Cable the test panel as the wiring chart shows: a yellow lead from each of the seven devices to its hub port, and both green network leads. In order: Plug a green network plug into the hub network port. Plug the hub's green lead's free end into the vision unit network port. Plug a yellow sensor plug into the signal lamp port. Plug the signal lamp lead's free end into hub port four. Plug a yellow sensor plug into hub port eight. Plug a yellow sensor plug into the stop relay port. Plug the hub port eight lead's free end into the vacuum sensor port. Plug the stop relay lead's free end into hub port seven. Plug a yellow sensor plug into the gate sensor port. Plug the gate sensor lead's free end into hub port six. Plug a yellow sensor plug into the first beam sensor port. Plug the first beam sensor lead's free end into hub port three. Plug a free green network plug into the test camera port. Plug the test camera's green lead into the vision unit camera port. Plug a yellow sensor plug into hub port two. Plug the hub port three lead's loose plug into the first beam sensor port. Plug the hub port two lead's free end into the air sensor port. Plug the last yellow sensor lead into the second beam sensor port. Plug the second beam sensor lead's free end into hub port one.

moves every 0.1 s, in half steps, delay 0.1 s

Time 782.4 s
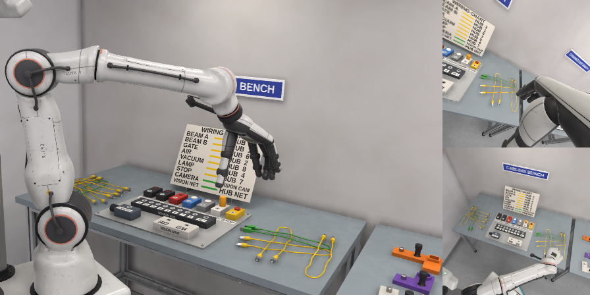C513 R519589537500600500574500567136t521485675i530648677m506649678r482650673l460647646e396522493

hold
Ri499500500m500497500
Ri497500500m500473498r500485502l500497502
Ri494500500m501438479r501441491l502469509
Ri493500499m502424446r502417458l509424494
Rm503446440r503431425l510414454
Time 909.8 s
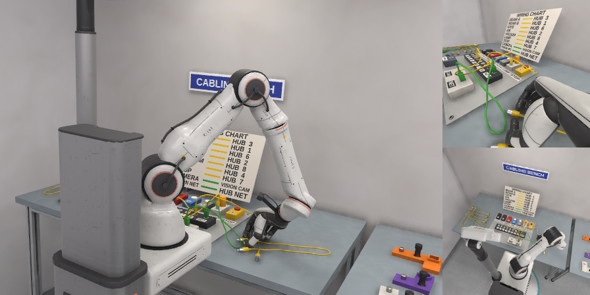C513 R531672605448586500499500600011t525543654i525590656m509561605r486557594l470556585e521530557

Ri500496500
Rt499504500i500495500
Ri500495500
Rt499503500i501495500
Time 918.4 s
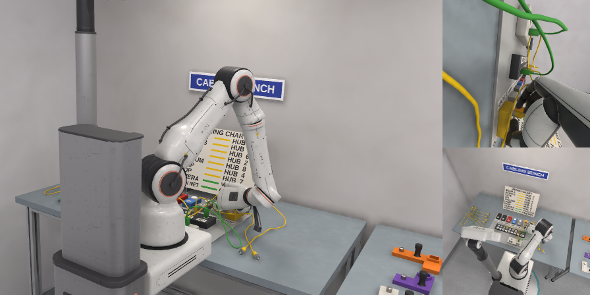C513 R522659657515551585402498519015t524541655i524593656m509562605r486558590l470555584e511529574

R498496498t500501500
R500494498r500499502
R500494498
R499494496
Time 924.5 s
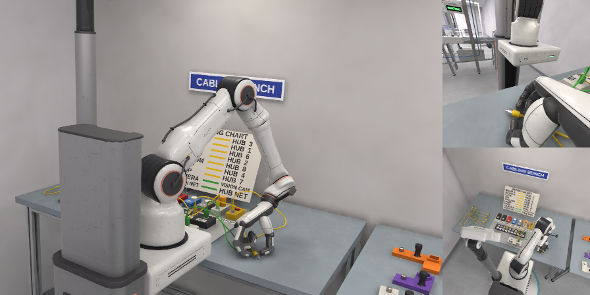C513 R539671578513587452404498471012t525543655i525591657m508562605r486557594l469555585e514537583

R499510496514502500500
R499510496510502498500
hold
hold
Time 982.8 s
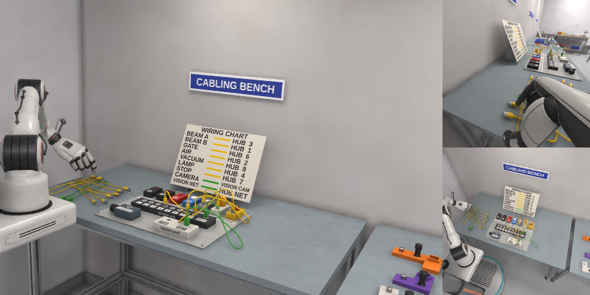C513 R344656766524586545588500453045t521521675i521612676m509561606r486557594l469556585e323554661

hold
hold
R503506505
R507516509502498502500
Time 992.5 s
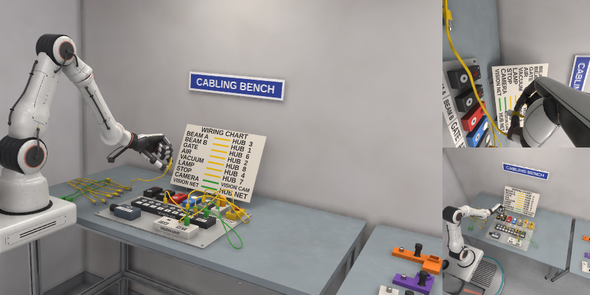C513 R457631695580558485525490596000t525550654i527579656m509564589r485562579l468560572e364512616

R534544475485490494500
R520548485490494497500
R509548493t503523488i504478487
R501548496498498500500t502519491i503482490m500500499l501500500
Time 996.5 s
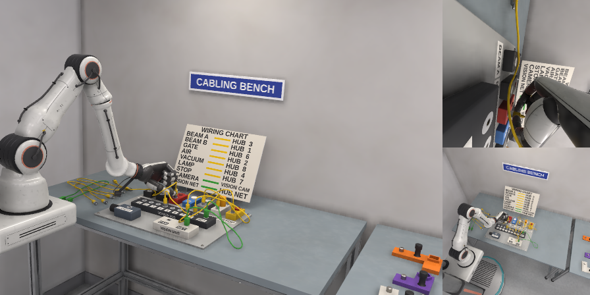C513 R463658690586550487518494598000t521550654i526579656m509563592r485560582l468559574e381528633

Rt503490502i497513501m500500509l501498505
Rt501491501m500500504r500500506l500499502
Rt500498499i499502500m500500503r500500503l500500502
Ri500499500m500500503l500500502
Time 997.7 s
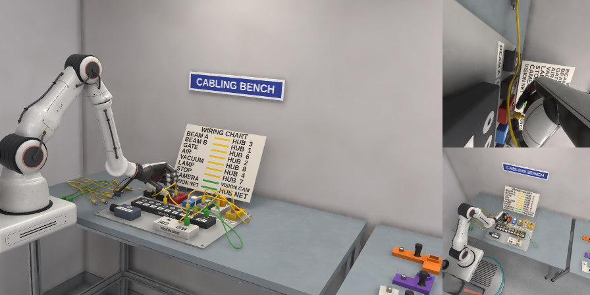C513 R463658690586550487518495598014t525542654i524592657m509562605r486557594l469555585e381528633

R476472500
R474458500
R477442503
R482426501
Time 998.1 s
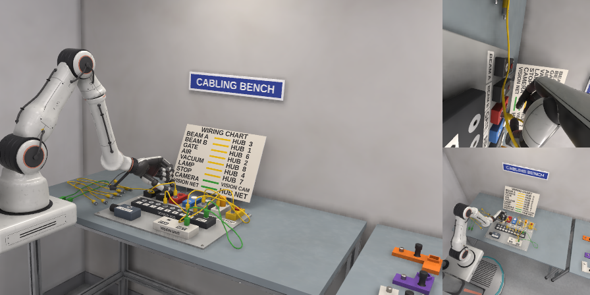C513 R458651691586550487518495598014t525542654i524592657m509562605r486557594l470555585e376523630

R486426500
R490442499
R496464499
R498482500
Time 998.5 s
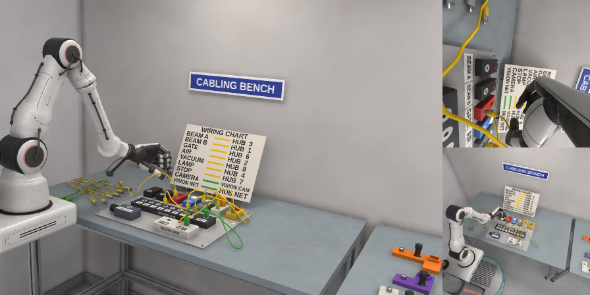C513 R455637691586550487518495598014t525542654i524592657m509562605r486557594l470555585e368515620

R500494498t499500501
hold
hold
hold
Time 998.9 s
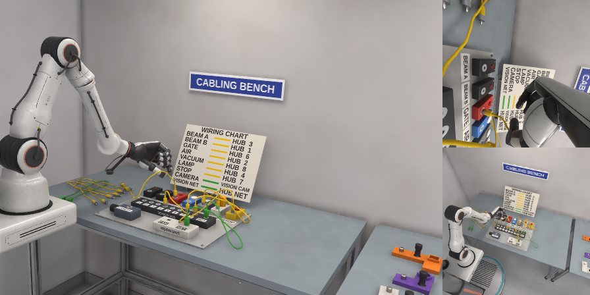C513 R455636691586550487518495598013t524542655i524592657m509562605r486557594l470555585e367514619

Rt499499500
R498500498
hold
Rt500499499
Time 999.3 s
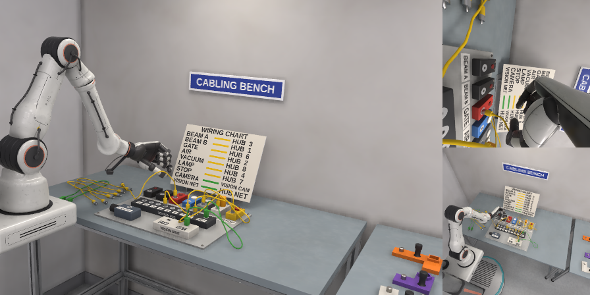C513 R455636691586550487518495598014t524542655i524592657m509562605r486557594l470555585e367514619

hold
Rt500500499
Rt500501500i500499500
R492498503t500502500i500498499r500500499l500500499
R482498512t500500501i500499500l501500500
R468498524t500501500i500498499l500500499
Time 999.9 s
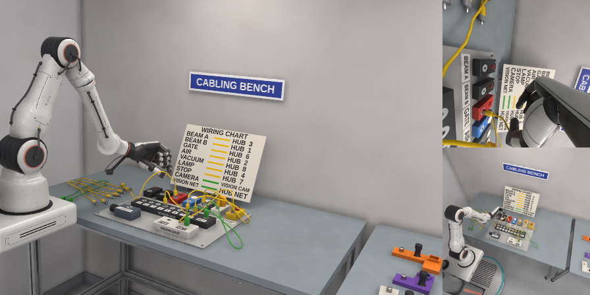C513 R454636692586550487518495598013t524543654i524591657m509562605r486557594l470555585e367514619

R457498532502500502500t500499500i500499500l500500501
R446500540507502507500
R439504544512504512500
R441506544517508521500l501500500
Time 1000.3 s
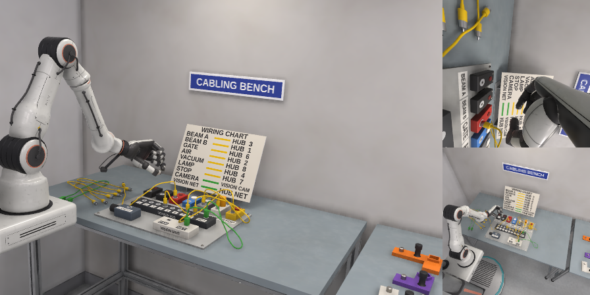C513 R446636699585552487519493598012t524542654i525591656m509562605r486557593l469555585e363515622

R447506541526510530500t500501500
R454508536531512535500
R457512532536514542500
R459512530536516544500
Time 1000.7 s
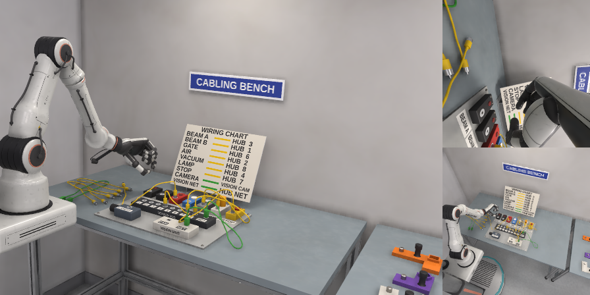C513 R433639709572569492529480594012t524543654i525591656m509562605r486557593l470555585e360514623

R459512528536518546500
R459514530536520546500
R459514530534520545500
R461514531530520545500
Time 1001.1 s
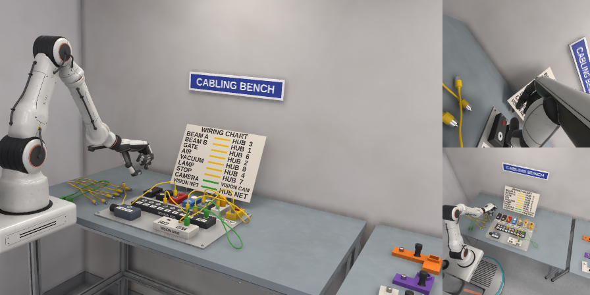C513 R422644717545589506550470581012t524543654i525591656m509562605r486557593l470555585e359514622

R461512531530522545500
R461514529528522545500
R459514528526522544500
R461512529522522542500
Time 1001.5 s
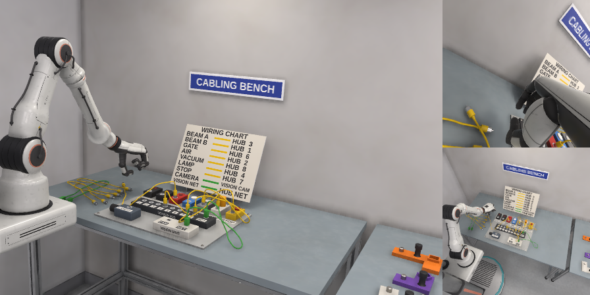C513 R412648725516596522572474564012t524543654i525591656m509562605r486557593l470555585e360515623

R461512529520524541500
R464518525519522537500
R468522524515518533500
R475528521512514526500
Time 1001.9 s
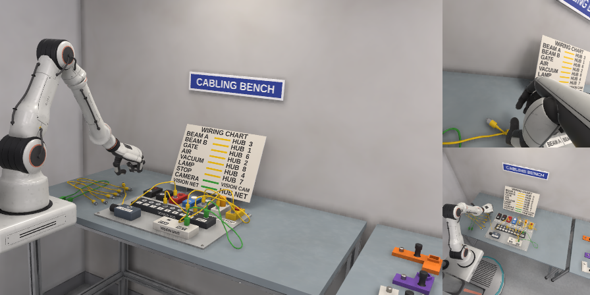C513 R403651732492593536588490547012t524543654i525591656m509562605r486557593l470555585e360517627

R481534517508510517500
R488538512505506509500
R493534507
R496526501
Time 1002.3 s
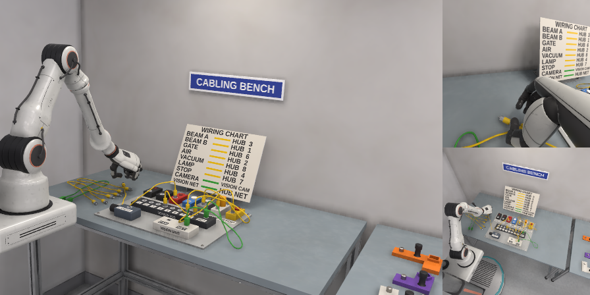C513 R398659737482589543592500539012t524543654i525591656m509562605r486557593l470555585e362521633

R498516502
R500508500
hold
hold
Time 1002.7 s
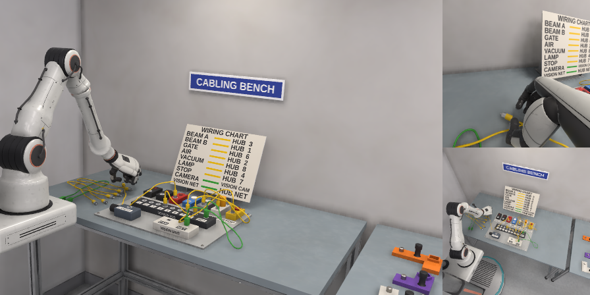C513 R397663738482588543592500539012t524543654i525591656m509562605r486557593l470555585e362524637

hold
hold
R497504504500504502500
R495512509500508502500
R490520515500512500500
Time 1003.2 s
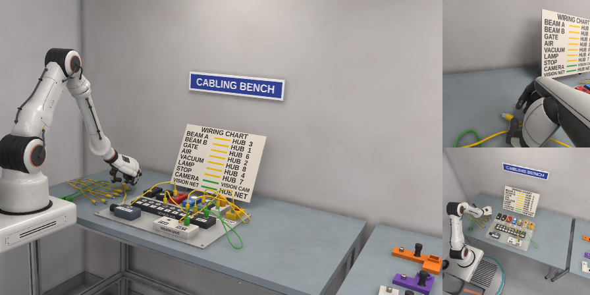C513 R397664739482588543593501538012t524543654i525591656m509562605r486557593l470555585e362524638

R489524517502514500500
R492524511
R495520503500504500500
R500512500
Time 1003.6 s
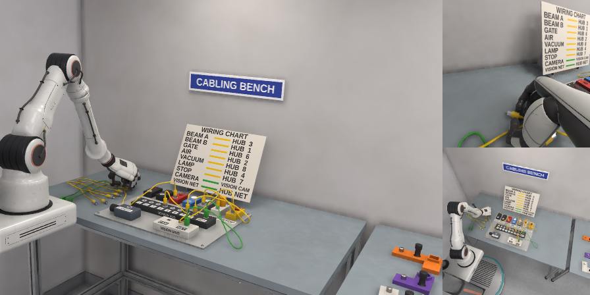C513 R395670742485588545595501531012t524543654i525591656m509562605r486557593l470555585e361528643

R500508498
Rr500500501
R499506496
hold
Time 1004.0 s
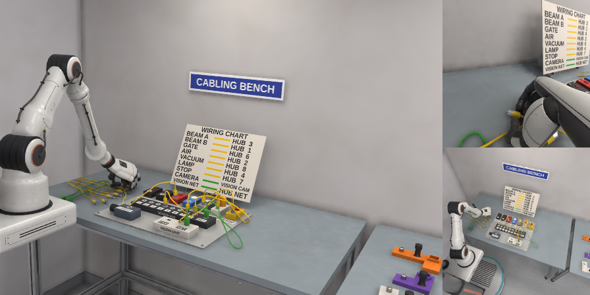C513 R395671742486588544595500530012t524543654i525591656m509562605r486557593l470555585e360529644

hold
Rt500501500i500498500
Rt500504500i501495500
hold
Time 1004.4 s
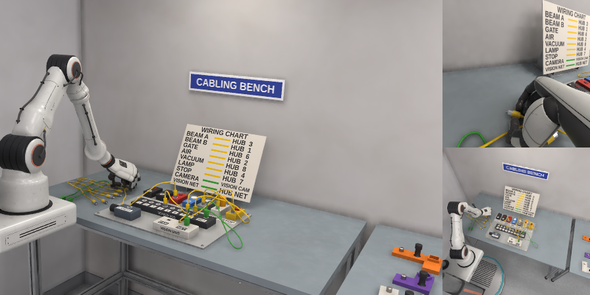C513 R395671742486589544595500530011t525544654i525590657m509562605r486557593l470555585e360530645

Rt500504500i501495500
Ri500495500
Rt500502500i500495500
Rt500503500i500495500
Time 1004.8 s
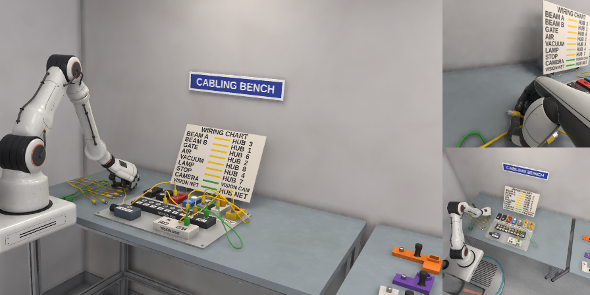C513 R395671742486589544595500530003t525548654i526583657m509562605r486557593l470555585e360530645

Rt500503500i500498500
Rt500501499i500498499
Rt500504498i501495497m500500497r500501498l500501497
Rt500506497i501493496m500499495r500500496l501500496
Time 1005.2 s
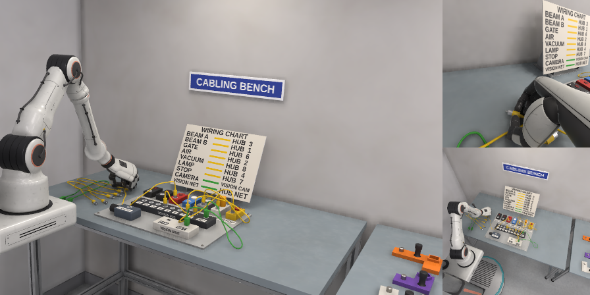C513 R395671742486589544595500530001t525549655i526582657m509562605r486557593l470555585e360530645

Ri501493497r500500496l501501496
Rm500500495r500500496l501501496
Rm500500495r500501496l501501496
Rr500501496l500501497
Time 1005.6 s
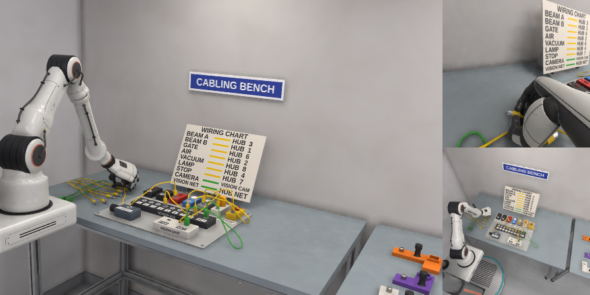C513 R395671742486589544595500530000t524550654i526580656m509562599r486557588l470557579e361530645

Rm500500496r500501496l500501497
Rm500500496r500501496l500501497
hold
Rm500501496r499501497l500501497
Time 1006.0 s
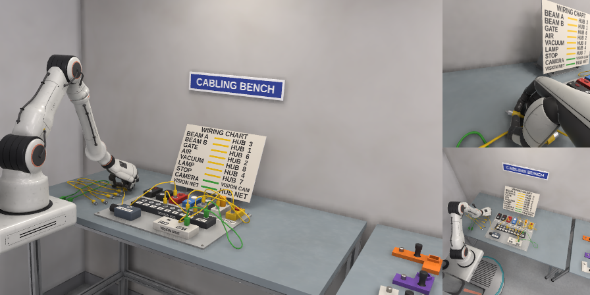C513 R395671742485588545595500530000t524550654i526580656m509562593r486558583l469558575e361530645

hold
Rr499502498l500501498
Rm500502498
hold
hold
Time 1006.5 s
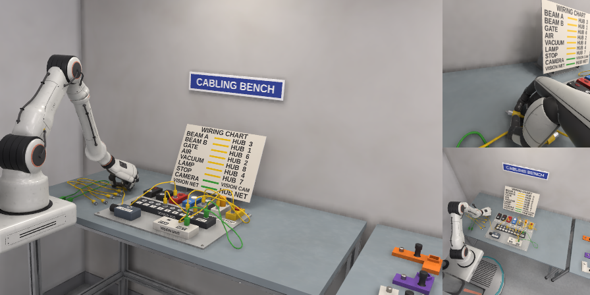C513 R395671742485588545595501530001t524550654i526580656m509564589r485560580l469559572e361530645

hold
hold
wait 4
R499498496t501508497i501492496m500499501l501500501
R499494496t502515494i503485493m500499503r500500502l501499502
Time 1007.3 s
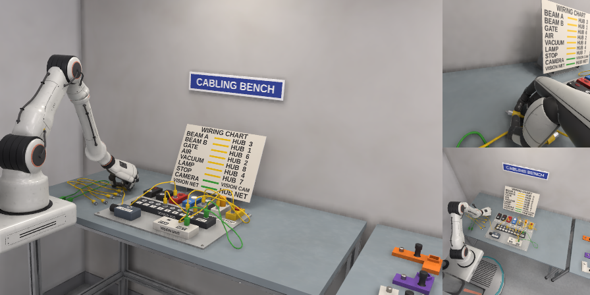C513 R395671742485588545595501530001t524550654i526580656m509565589r485560580l469559572e361530645

R501482496t503519491i504481490m500499502r500500501l501499501
R500466498t502516493i503485492m500500499r500501499l500500499
R503450494500500498500t501511495i502489494m500501497r500501497l500501498
R507438491499498496500i502490495m500501498
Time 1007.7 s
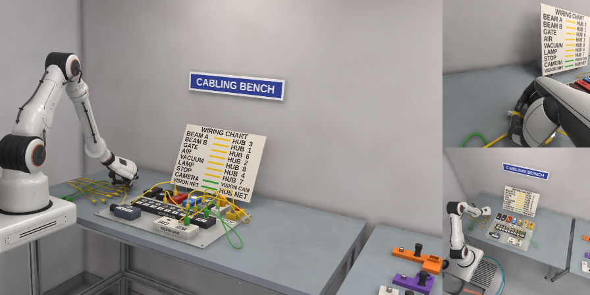C513 R395666742485588545595501530000t524550654i526579656m509564590r486561580l469559573e360528642

R512432486495496493500t501512495i502489494r500501499
R517430478493496493500t502515494i503486493
R524434471492494489500t502517492i503484491m500500501
R532438464490492484500t503519491i504482490
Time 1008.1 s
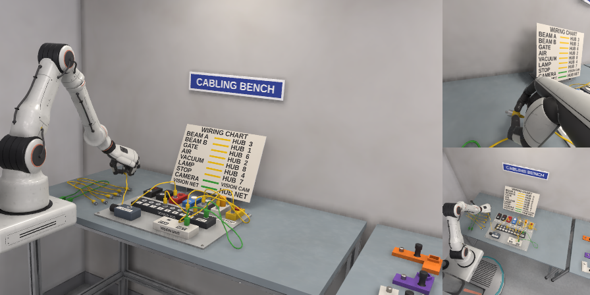C513 R398652738489590542595496532000t524550655i526579657m509564588r486561579l468560572e358520633

R534444459488492482500t503521489i504480488
R539446453487492480500t503523487i505478486
R544450446483490477500
R549454441479488475500t503523488
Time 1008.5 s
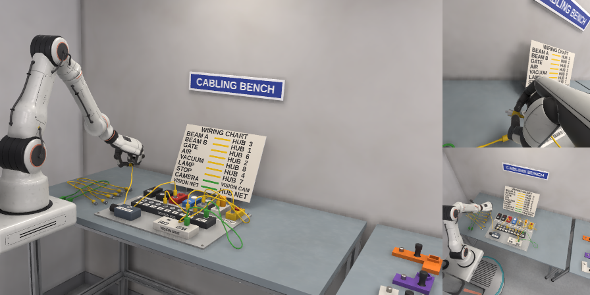C513 R407640729500594533591486539000t524551654i526579657m509564589r486561579l468560572e357514621

R559462430476488472500
R566466423474486470500
R569472417470486467500
R573474414467486465500
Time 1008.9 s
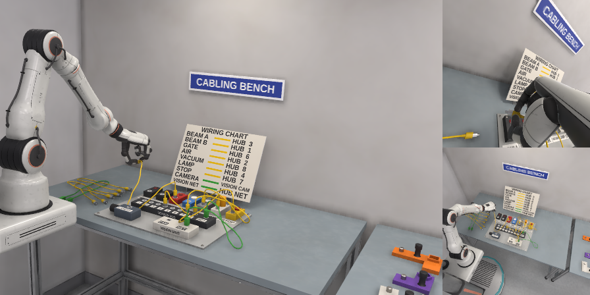C513 R420632713518597517583476551000t524551655i526579657m509564589r486561579l468560572e356509611

R573476414463486466500
R573478414463486466500
R576478412462488468500
R576480412460488468500
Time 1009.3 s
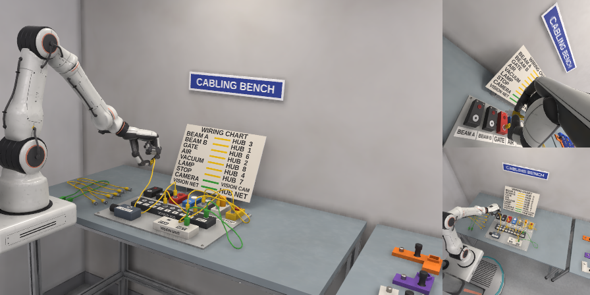C513 R437627693541591495569472567000t524551655i526579657m509564589r486561579l468560572e355507603

R574484412458490470500
R573492414458490472500
R573508414456492471500
R571524415455492473500
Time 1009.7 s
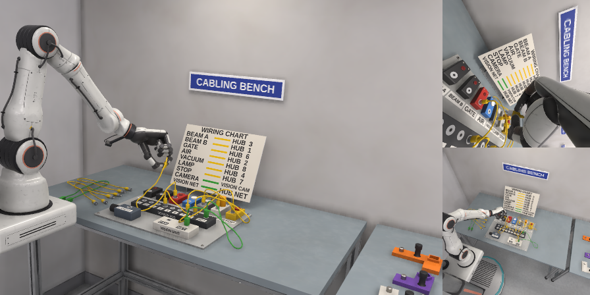C513 R455624673560575473558482579000t524551655i526579657m509564589r486561579l468560572e356507599

R563540426461492476500
R556550435466494481500
R542560452474496486500
R527560466481498489500
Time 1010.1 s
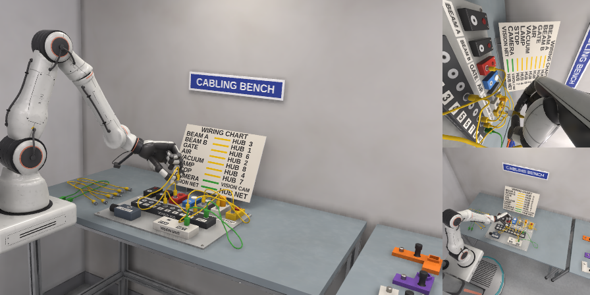C513 R469632657572556458552496585000t524551655i526579657m509564589r486561579l468560572e365510606

R513560482489498492500
R505554493
R500546498
R498536498t503521489i504480488
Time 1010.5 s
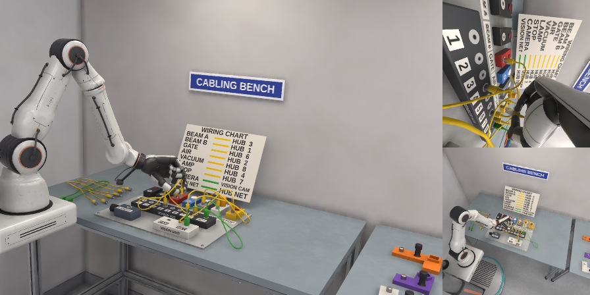C513 R472644653575550456551500586000t524551654i526579657m509564589r486561579l468560572e375515616

R498524498i504481488m500500499
R498514500t502516492i503484491
R498506500t502512494i502488493r499501499
Rt501511495i502490494
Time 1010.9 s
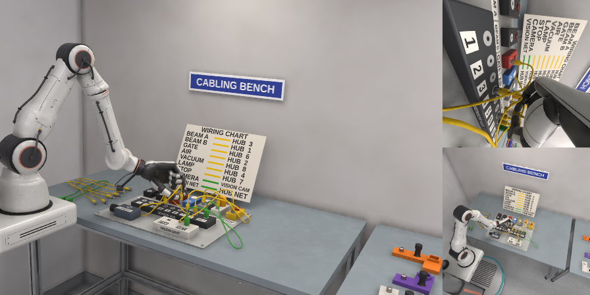C513 R471649653575550456551500586000t524550655i526579657m509564588r486561579l468560572e379519620

hold
Rt501511495
Rr500499500
R500504498m500500501
R498508498500500498500
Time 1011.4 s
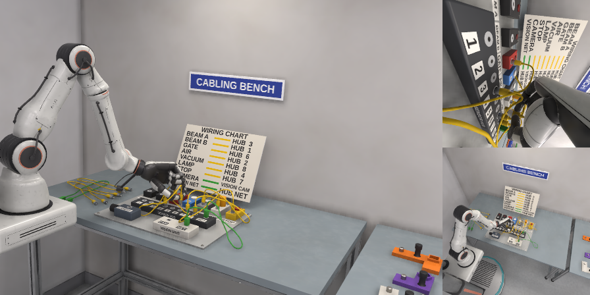C513 R471649653575550456551500586000t524550655i526580657m509564588r485562579l468560572e379519620

R498514500
R498518500501500496500
R498518500i502489494
R498514500t501512495i502488494
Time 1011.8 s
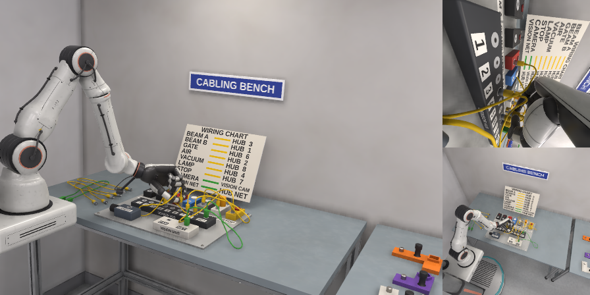C513 R471652653575549456551499586000t524550655i526580657m509564589r485561579l468560572e381521623

R498510498t502515493i503486492
R498510498t501511495i502489494m500500499r500501500
R500508498
R500508498
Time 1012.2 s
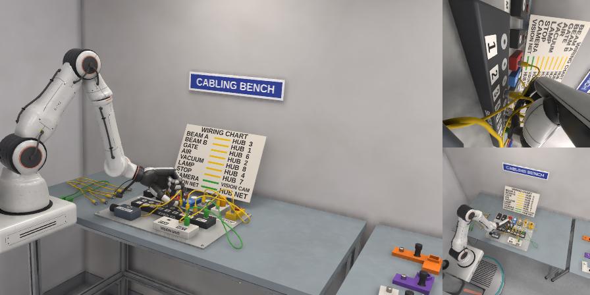C513 R471655653576548456551499586000t524550655i527580657m509564589r485561579l468560572e383523625

R498510498t502512495i502488494
R498512498t503515493i503486492m500500501
R499512496t503517492i503483491
R499514496500500500500t504519490i504481489
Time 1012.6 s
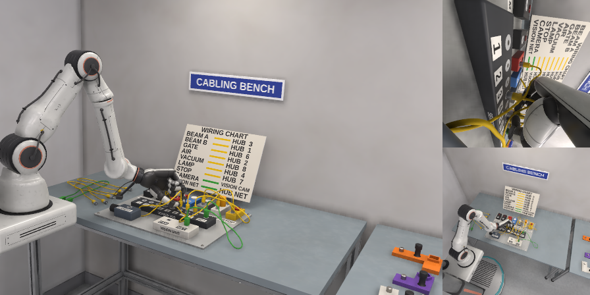C513 R471657654576548456551498586000t523550654i526580657m509564588r486561579l468560572e384524626

R499516496t504521489i504479488
R499518494t505524488i505477486
R501516494
R499516496
